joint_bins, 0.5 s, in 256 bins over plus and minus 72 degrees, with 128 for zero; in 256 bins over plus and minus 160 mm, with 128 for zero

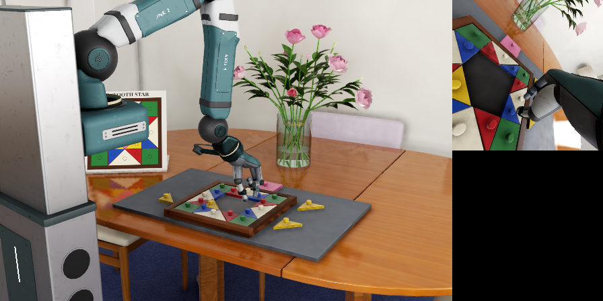R joints 16 57 130 -45 -15, 462 -111 784, 0 -16 -99, 100 -8 1, 11, tips 15 28 124, 15 66 126, 6 43 74. Torso joints 703. Base. Camera -628 -1034 1338, 70 65 -29, 68 -73 -1

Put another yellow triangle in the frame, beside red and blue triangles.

145 134 107 146 147 31 128 128 128 128 128 128 128 128 128 128 128 128 128
